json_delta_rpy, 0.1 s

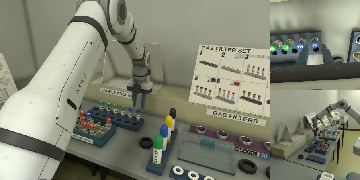R 667 202 106, 0 0 -100, 22 -98 0, 32. Camera 42 -227 486, 75 54 -37, 60 -80 3

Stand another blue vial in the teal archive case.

{"arm": {"position": {"x": 0.7, "y": 0.8, "z": -10.2}}}
